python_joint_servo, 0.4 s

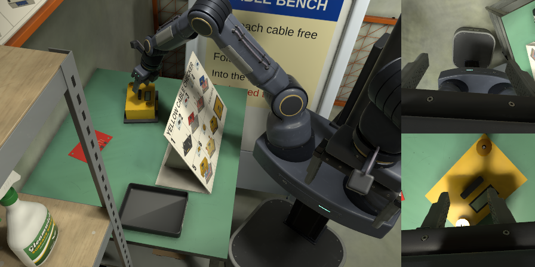R joints 42 30 -47 92 42 29 -24, 194 -721 128, 11 -36 -93, -99 -11 -8, 53. L joints -32 25 3 55 -19 111 30, 437 91 510, 0 0 -100, 0 -100 0, 110. Torso joints 577. Base. Camera 828 98 987, -52 -42 -74, -66 75 4
right.servo_j([0.724, 0.528, -0.826, 1.606, 0.739, 0.499, -0.414])
right.gripper.move(0.053)
left.servo_j([-0.554, 0.438, 0.055, 0.952, -0.332, 1.940, 0.515])
left.gripper.move(0.110)
torso.move(0.577)
base.move(0.000, 0.000, 0.000)

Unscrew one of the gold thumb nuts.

right.servo_j([0.418, 0.704, -1.218, 1.620, 0.791, 0.631, 0.458])
right.gripper.move(0.038)
left.servo_j([-0.555, 0.438, 0.056, 0.949, -0.332, 1.943, 0.516])
